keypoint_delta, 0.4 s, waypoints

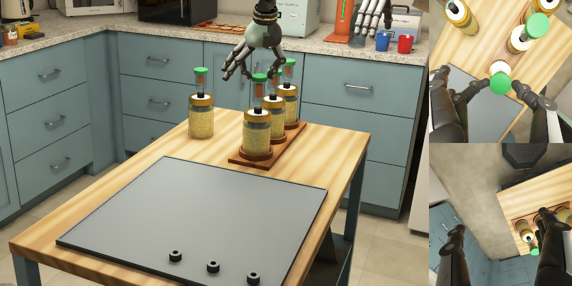R 471 283 1481, 0 100 0, -67 0 -74, 126, tips 0 -75 145, 23 74 147, 0 74 147, -23 74 147. L 122 368 1291, -2 97 24, 100 0 6, 38, tips 0 29 145, 23 -90 138, 0 -27 146, -23 -90 139. Base. Camera 615, 0 40 92, 100 -1 0

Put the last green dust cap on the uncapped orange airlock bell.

R500500500 L500511503485500497515500499t500497499i500501501m500505499r500500500 B500500500
